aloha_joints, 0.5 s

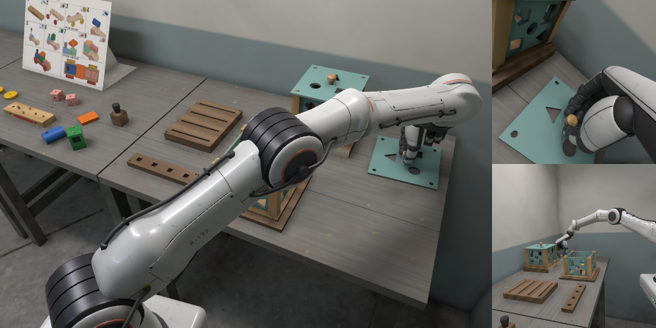R joints 43 58 45 15 61 -73, 727 -480 29, 0 1 -100, 100 -1 0, 13, tips 21 50 176, 33 86 178, 9 84 176, -14 57 90, -30 56 81. Torso joints 424. Base. Camera -143 -312 711, 71 24 -67, 29 -96 -3
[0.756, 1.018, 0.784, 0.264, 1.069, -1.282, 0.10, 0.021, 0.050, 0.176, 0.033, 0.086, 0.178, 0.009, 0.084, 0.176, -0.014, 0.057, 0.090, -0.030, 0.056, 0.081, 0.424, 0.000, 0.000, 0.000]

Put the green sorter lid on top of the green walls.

[0.751, 0.928, 0.868, 0.246, 1.047, -1.216, 0.00, 0.024, 0.074, 0.167, 0.031, 0.072, 0.173, 0.008, 0.074, 0.173, -0.014, 0.058, 0.082, -0.030, 0.058, 0.074, 0.424, 0.000, 0.000, 0.000]
